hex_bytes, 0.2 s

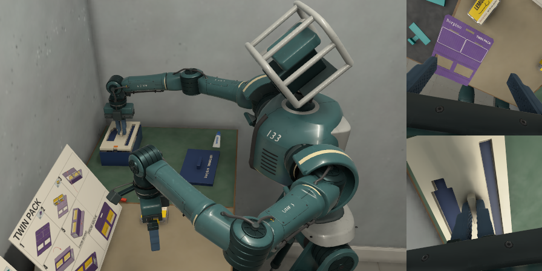R -345 965 1555, 0 100 0, 100 0 -6, 9. L -140 804 832, 0 100 0, -19 0 98, 110. Base. Camera 1061, -1 54 84, 100 2 0

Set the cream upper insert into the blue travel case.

80280081F8008007E2FFF800800800800800800000800800800
